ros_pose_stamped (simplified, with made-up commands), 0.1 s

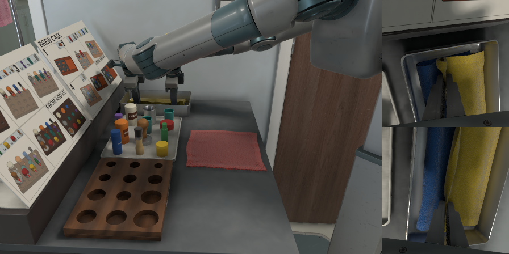R 697 136 33, 25 -23 -94, 69 -64 34, 5. L 805 255 32, 25 -23 -94, 69 -63 34, 4. Base. Camera -319 894 571, 68 -57 -46, -64 -77 1
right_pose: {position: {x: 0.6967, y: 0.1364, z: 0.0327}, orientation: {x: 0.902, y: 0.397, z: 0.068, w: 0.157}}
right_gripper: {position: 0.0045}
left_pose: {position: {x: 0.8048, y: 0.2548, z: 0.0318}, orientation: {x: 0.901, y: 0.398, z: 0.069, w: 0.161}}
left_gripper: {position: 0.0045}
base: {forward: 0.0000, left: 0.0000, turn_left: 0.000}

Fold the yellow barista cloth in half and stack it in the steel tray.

right_pose: {position: {x: 0.7058, y: 0.1277, z: 0.0360}, orientation: {x: 0.902, y: 0.398, z: 0.068, w: 0.156}}
right_gripper: {position: 0.0028}
left_pose: {position: {x: 0.8141, y: 0.2467, z: 0.0361}, orientation: {x: 0.900, y: 0.401, z: 0.069, w: 0.157}}
left_gripper: {position: 0.0019}
